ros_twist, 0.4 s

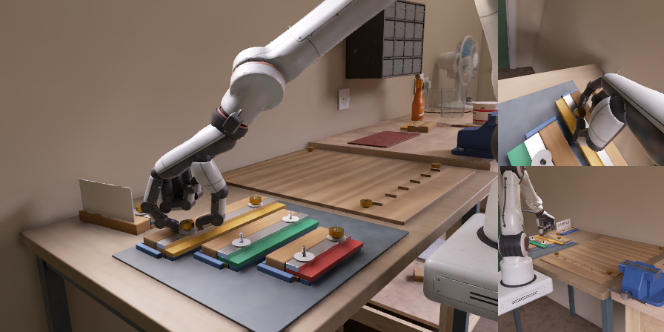R 524 427 33, -1 0 -100, 87 50 -1, 13, tips 19 42 155, 31 89 156, 9 63 99, -14 59 88, -31 58 79. Camera -37 858 317, 67 -71 -24, -73 -68 -4

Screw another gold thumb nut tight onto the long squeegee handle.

twist: {linear: {x: 0.001, y: -0.001, z: 0.000}, angular: {x: 0.00, y: 0.00, z: 0.00}}
gripper: {position: 0.000}
thumb: {thumb_x: -0.006, thumb_y: 0.028, thumb_z: -0.002}
index: {index_x: 0.005, index_y: -0.027, index_z: -0.004}
middle: {middle_x: 0.000, middle_y: 0.000, middle_z: 0.000}
ring: {ring_x: 0.000, ring_y: 0.000, ring_z: 0.000}
little: {little_x: 0.000, little_y: 0.000, little_z: 0.000}
